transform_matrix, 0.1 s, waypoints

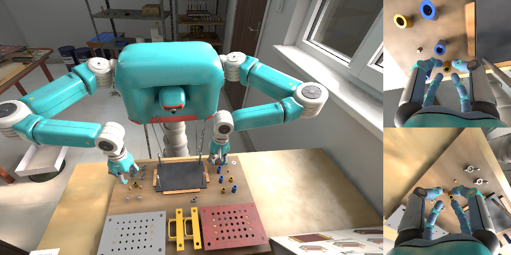R 361 -196 80, -4 -3 -100, 0 100 -3, 28, tips 0 -21 123, 20 0 123, 0 20 123, -20 0 123. L 302 173 43, 0 0 -100, 50 -87 0, 28, tips 0 21 124, 21 0 123, 0 -20 123, -20 0 123. Base. Camera 767 0 671, -73 10 -67, 12 99 1
right matrix: -0.999 0.000 -0.035 0.361 0.001 1.000 -0.027 -0.196 0.035 -0.027 -0.999 0.080; gripper: 0.028; thumb: 0.000 -0.021 0.123; index: 0.020 0.000 0.123; middle: 0.000 0.020 0.123; ring: -0.020 0.000 0.123
left matrix: 0.866 0.500 -0.001 0.302 0.500 -0.866 -0.002 0.173 -0.002 0.001 -1.000 0.043; gripper: 0.028; thumb: 0.000 0.021 0.124; index: 0.021 0.000 0.123; middle: 0.000 -0.020 0.123; ring: -0.020 0.000 0.123
base: 0.000 0.000 0.000

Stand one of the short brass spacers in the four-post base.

right matrix: -1.000 -0.001 -0.002 0.367 -0.001 1.000 0.000 -0.182 0.002 0.000 -1.000 0.079
left matrix: 0.869 0.494 0.004 0.302 0.494 -0.869 0.005 0.173 0.006 -0.002 -1.000 0.035; thumb: 0.000 0.022 0.124; index: 0.020 0.000 0.124; middle: 0.000 -0.020 0.124; ring: -0.020 0.000 0.124
base: 0.000 0.000 0.001
